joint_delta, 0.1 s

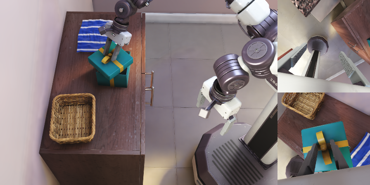R joints -30 119 -7 88 -17 23 -77, 530 -559 936, 48 13 -87, 26 -97 0, 38. L joints 154 -7 -134 95 -27 58 -159, 444 -44 1130, 0 0 -100, 0 -100 0, 104. Torso joints 674. Camera 883 216 1975, -30 -45 -84, -84 54 1

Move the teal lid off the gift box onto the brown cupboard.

R503495498505501490501500 L500500500501500500500500
